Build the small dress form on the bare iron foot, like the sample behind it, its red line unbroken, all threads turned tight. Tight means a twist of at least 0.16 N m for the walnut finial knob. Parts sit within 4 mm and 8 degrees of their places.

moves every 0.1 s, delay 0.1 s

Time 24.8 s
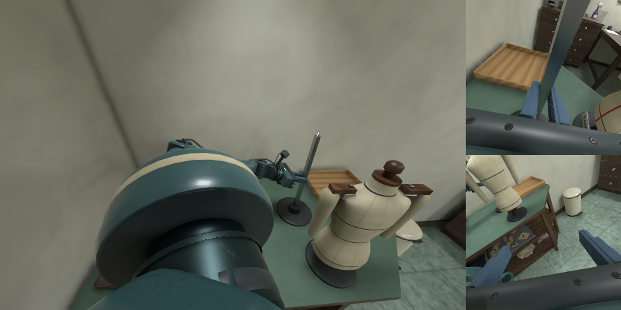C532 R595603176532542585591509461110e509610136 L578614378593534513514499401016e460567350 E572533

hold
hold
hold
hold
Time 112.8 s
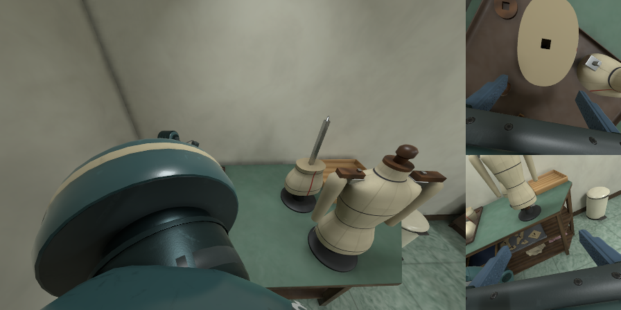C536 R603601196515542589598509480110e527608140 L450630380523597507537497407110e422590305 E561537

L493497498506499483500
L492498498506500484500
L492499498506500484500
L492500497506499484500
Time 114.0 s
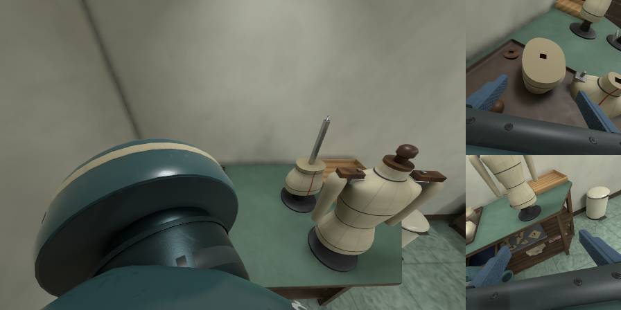C536 R603601196515542589598509480110e527609140 L441632378582548532537499407110e430602293 E561537

L501506500504500491500
L501503501
hold
L500500500500500500500
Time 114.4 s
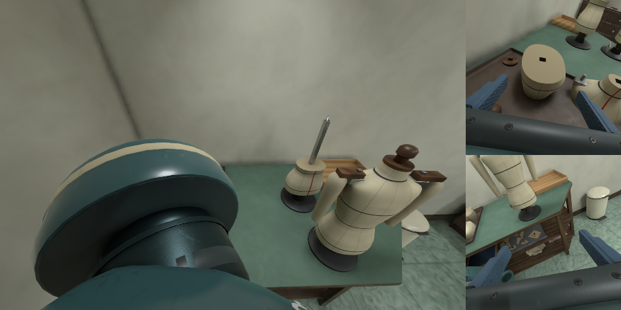C536 R603601196515542589598509480110e527609140 L441634378586537534537500407110e432603295 E561537

hold
L501501500500499500500
L506505500500495500500
L512511501500492500500
L518521505500494500500
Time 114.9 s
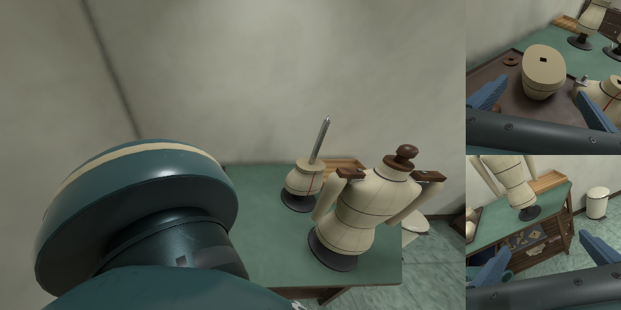C536 R603601196515542589598509480110e527608140 L443635378585537537540500408110e434604293 E561537

L522529510
L524532511e518506513
L524530512e518505515
L524525512
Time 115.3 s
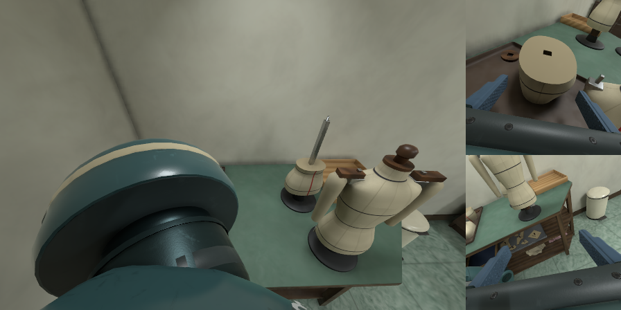C536 R603601196515542589598509480110e527609140 L452647381583537542545500411110e441608294 E561537

L523520511
L518515509
L513510506
L507505503
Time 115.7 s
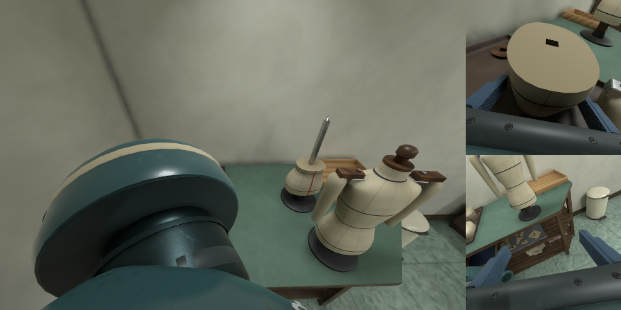C536 R603601196515542589598509480110e527609140 L461656386583537542545500411110e446610300 E561537

hold
hold
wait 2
L500500500500500499460
L500500500500500499460
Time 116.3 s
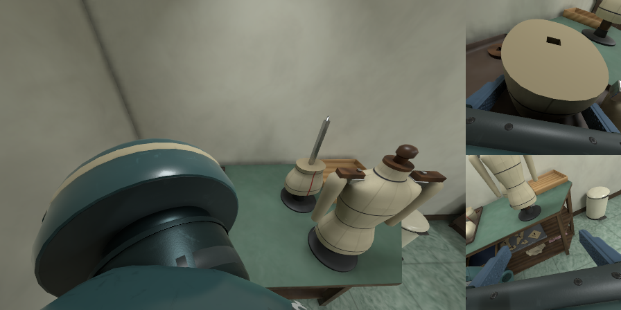C536 R603601196515542589598509480110e527609140 L463657387583537542545500411110e447610301 E561537

L500499501500500500460
L500499501500500500460
L500499500500500500490
L500499500500500500490
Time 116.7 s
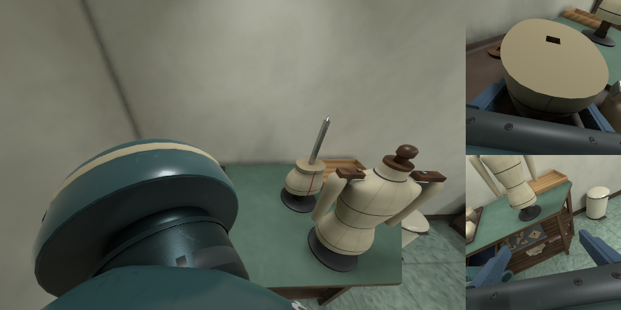C536 R603601196515542589598509480110e527609140 L463657387583537542545500411100e447610301 E561537

L500500500500500500490
hold
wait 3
L500487500
L501475501
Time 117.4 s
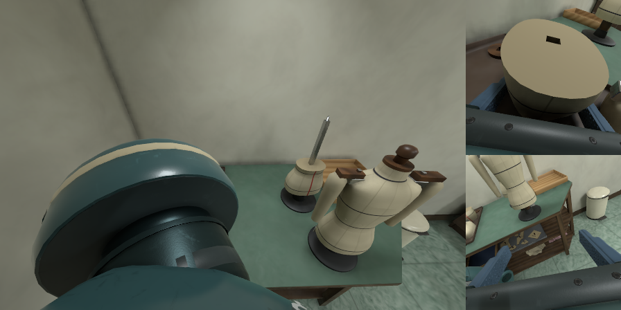C536 R603601196515542589598509480110e527609140 L463657387583537542545500411100e447610301 E561537

L510467504e503504490
L521463509e508505494
L530462514e509504499
L535464514e510503504
